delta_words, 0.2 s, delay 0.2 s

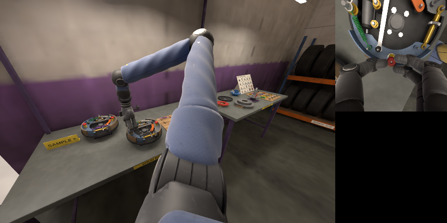R -255 461 628, 0 100 0, 64 0 -76, 12, tips 0 -19 159, 15 16 160, -15 15 161. Base. Head -76 27. Camera 578, 0 46 89, 100 0 0

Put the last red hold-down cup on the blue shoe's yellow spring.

R down 2 close 12t500505498i500495498m500496498 B500500500
